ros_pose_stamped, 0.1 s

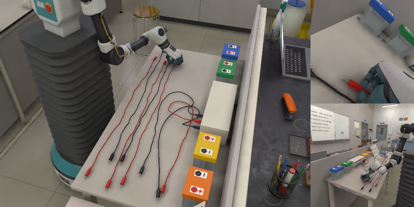R 402 -385 -5, 0 0 -100, 32 -95 0, 0, tips 17 37 105, 19 54 106, 7 45 63, -10 42 56, -22 41 51. Base. Camera -849 -1136 1019, 60 43 -67, 58 -81 0
pose: {position: {x: 0.4024, y: -0.3847, z: -0.0051}, orientation: {x: -0.987, y: -0.164, z: 0.000, w: 0.001}}
gripper: {position: 0.0000}
thumb: {thumb_x: 0.0174, thumb_y: 0.0367, thumb_z: 0.1052}
index: {index_x: 0.0190, index_y: 0.0544, index_z: 0.1064}
middle: {middle_x: 0.0067, middle_y: 0.0446, middle_z: 0.0628}
ring: {ring_x: -0.0102, ring_y: 0.0419, ring_z: 0.0562}
little: {little_x: -0.0217, little_y: 0.0413, little_z: 0.0510}
base: {forward: 0.0000, left: 0.0000, turn_left: 0.000}

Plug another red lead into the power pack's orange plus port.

pose: {position: {x: 0.4007, y: -0.3856, z: 0.0020}, orientation: {x: -0.986, y: -0.164, z: 0.001, w: 0.001}}
gripper: {position: 0.0005}
thumb: {thumb_x: 0.0184, thumb_y: 0.0397, thumb_z: 0.1039}
index: {index_x: 0.0194, index_y: 0.0508, index_z: 0.1051}
middle: {middle_x: 0.0067, middle_y: 0.0446, middle_z: 0.0634}
ring: {ring_x: -0.0101, ring_y: 0.0437, ring_z: 0.0553}
little: {little_x: -0.0216, little_y: 0.0423, little_z: 0.0510}
base: {forward: 0.0000, left: 0.0001, turn_left: 0.000}
